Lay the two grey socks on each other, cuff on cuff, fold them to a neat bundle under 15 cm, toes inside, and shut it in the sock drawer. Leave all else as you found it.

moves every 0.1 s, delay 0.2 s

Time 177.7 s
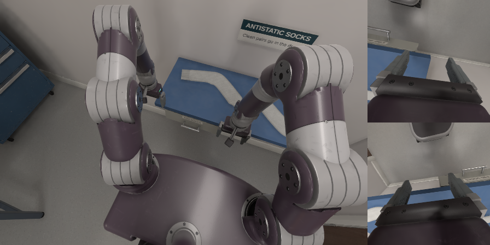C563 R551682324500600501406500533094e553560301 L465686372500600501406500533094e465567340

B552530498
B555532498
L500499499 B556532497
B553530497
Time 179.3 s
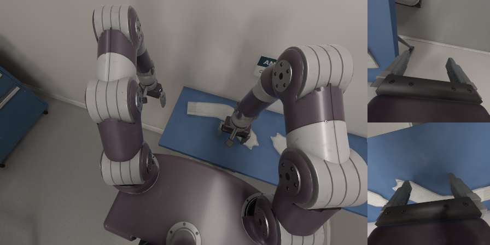C563 R552683323500600500406500533094e553560300 L465687371500600500406500533094e466567339

R515497494500510500460 L498496498
R531495489500520500460 L495494498
R543493485500527500460 L494492497
R548493482500531500484 L493490496
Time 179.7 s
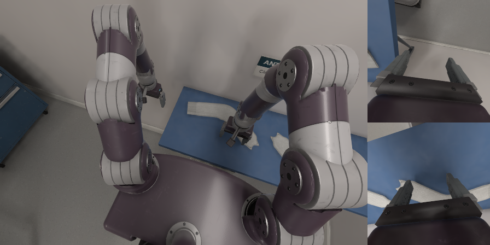C563 R556682321500600500409500541070e555559300 L464686371500600500406500533094e466567339

R551492481500534500500 L487484494
R553491480500535499500 L481479493
R554491480499535499500 L483481494
R553492481499535499500 L489488495
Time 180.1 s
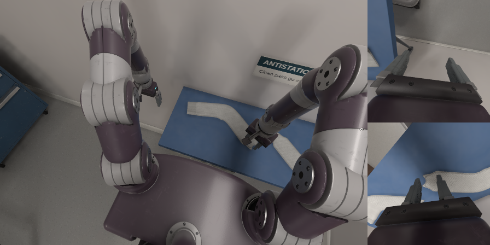C563 R572680316499600500431499573039e568556295 L461682370500600500406500533094e463563336

R554492482500535499500 L493492497
R554492481499535499500 L493493496
R554492480499535499500 L488489494
R554493480499535499500 L484487492
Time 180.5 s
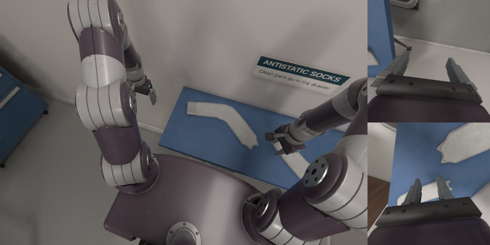C563 R597676307499600501481499598039e582554287 L455676368500600500406500533094e459559333

R554495480500535498500 L488490494
R555498481500535498500 L493495496
R555500481501535498500 L489496494
R554501481501535498500 L483495491
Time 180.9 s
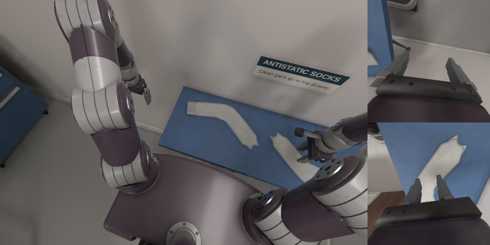C563 R619674300499600501531499595039e594555279 L450672366500600500406500533094e457556330

R554501480501536497500 L486496492
R554501480501535497500 L492498495
R555501481501535498500 L493499496
R554502481501535498500 L491499494
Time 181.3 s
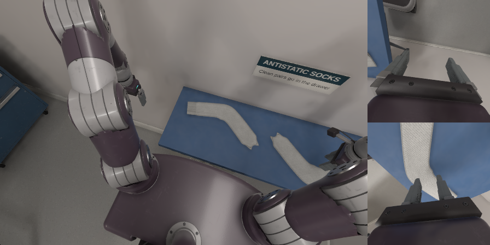C563 R639674293501600503569497572039e605559273 L445671363500600500406500533094e454555327

R553502481501534498500 L487499492
R551501481501533497500 L485500490
R543501484501529498500 L488500492
R536501487501524498500 L492500495
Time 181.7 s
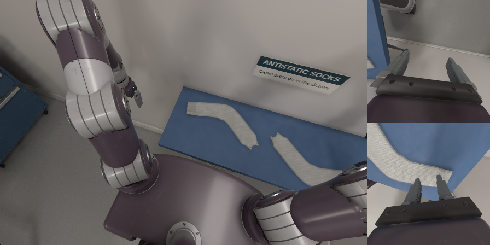C563 R664676285504600503597495525039e615567268 L440671361500600500406500533094e451554326

R527500490501518498500 L495499497
R519500493500512498500 L495499497
R510499495500506499500
R503499497500502499500
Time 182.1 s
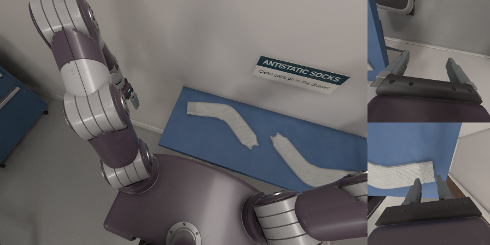C563 R677676280507600503600494493039e622574264 L437671359500600500406500533094e449554325

L499500499
hold
hold
hold
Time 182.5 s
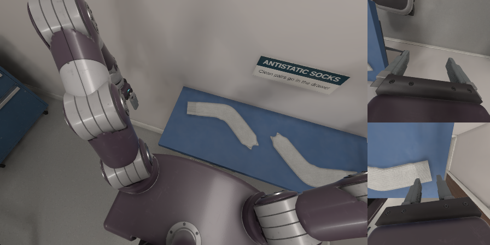C563 R679676279507600502599493490039e623575264 L437671359500600500406500533094e449554325

L499499499
R499498499
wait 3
R497514499499500504500
R496530498498501507500
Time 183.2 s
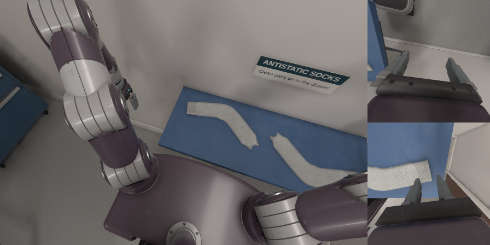C563 R679676279508600502599493490039e623575264 L437671358500600500406500533094e449554325

R496538498499501506500
R498535499499500503500
R498527499
R499518499
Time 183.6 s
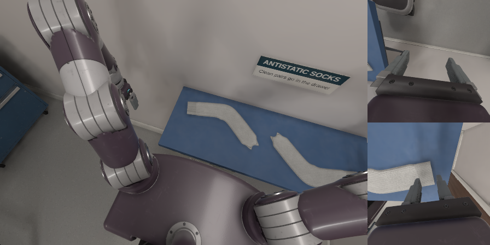C563 R678686279500600500599500489039e627584265 L437671358500600500406500533094e449554325

R499509499
hold
hold
hold
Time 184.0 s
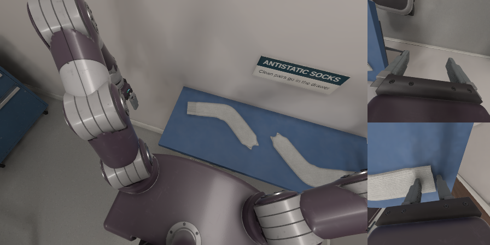C563 R679694279500600500599500490039e630590266 L437671358500600500406500533094e449554325

R499505499500500499493
hold
hold
R500505499500500500493
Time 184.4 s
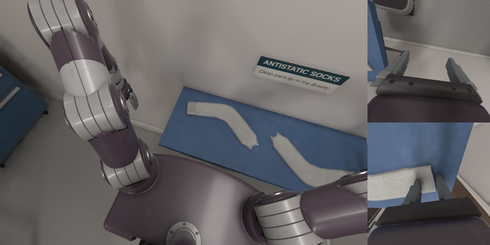C563 R679694279500600500599500490038e629590266 L437671359500600500406500533094e449554325

hold
R500505499500500499493
hold
R500505499500500499493
